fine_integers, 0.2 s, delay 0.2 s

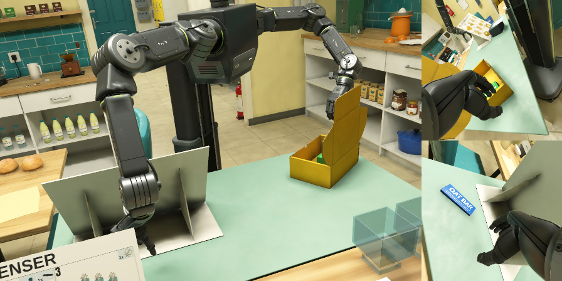R 106 -627 103, 21 13 -97, -95 25 -17, 55, tips 13 6 105, 18 73 106, 3 73 105, -11 73 102, -23 75 92. L 385 228 147, 0 2 -100, 33 94 2, 28, tips 13 -19 104, 17 -59 105, 4 -60 105, -10 -60 102, -23 -62 91. Base. Camera 606 -1107 636, -47 79 -39, 88 46 -11
10619,-62669,10324,-17827,22812,-456,5466,1269,581,10450,1774,7265,10554,330,7349,10547,-1098,7338,10238,-2297,7517,9162,38527,22804,14710,-5286,-30961,-251,2812,1250,-1866,10432,1736,-5927,10511,370,-5950,10513,-1017,-5986,10189,-2319,-6170,9149,0,0,0

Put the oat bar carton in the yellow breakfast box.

2188,-70012,14109,-20965,24165,-63,5489,1267,563,10450,1773,7275,10554,331,7359,10549,-1098,7348,10239,-2295,7456,9162,38533,22817,14711,-5287,-30960,-252,2826,1249,-1877,10432,1734,-5879,10509,372,-5957,10510,-1014,-5986,10190,-2352,-6146,9168,-4,1,1
